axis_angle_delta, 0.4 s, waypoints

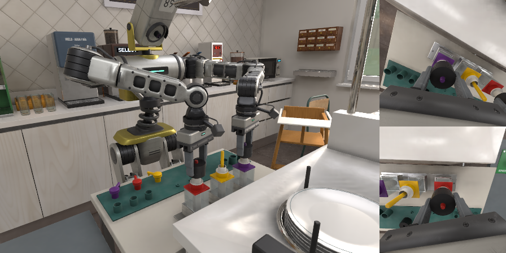R 494 -92 966, 0 0 -100, 27 -96 0, 51. L 490 116 965, 0 0 -100, 27 -96 0, 52. Base. Camera 977 -457 1279, -78 56 -30, 59 81 -2

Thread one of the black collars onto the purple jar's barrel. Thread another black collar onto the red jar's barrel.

right position: 0.0 -0.2 -2.9; rotation: -0.52 -0.69 0.51 0.1; gripper: 4.8
left position: 0.0 0.0 -2.9; gripper: 4.7
